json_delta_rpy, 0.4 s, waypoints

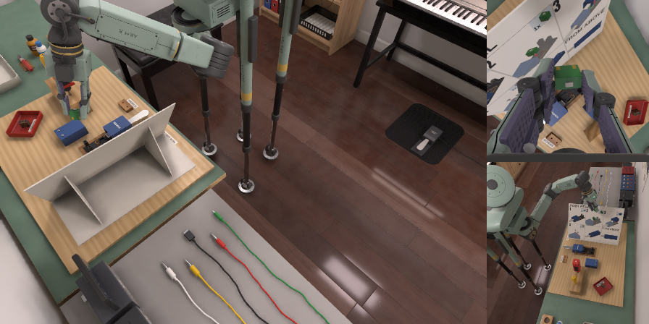R 720 167 339, 31 2 -95, 73 -64 22, 28. Base. Camera 824 879 941, -39 -42 -82, -72 69 -1

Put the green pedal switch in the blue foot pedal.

{"arm": {"position": {"x": 0.1, "y": 0.3, "z": -0.1}, "grip": 0.15}, "base": {"forward": -2.6, "left": -63.1, "turn_left": 0.0}}
